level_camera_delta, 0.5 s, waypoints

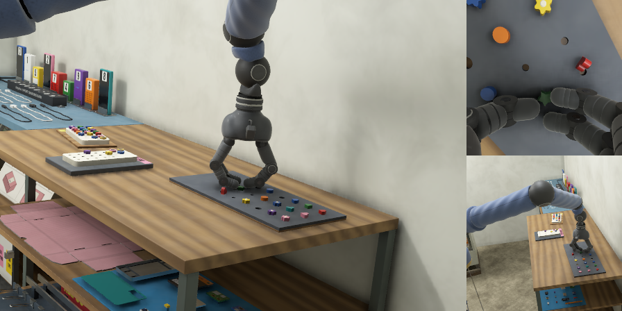R 55 414 1511, -1 100 0, -100 -1 -2, 7, tips 0 -16 159, 15 16 160, -15 10 159. Base. Camera 429, 2 22 97, 100 -9 0

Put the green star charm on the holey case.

R498483500500500500497t500502499i500497499m500500500 B500500500
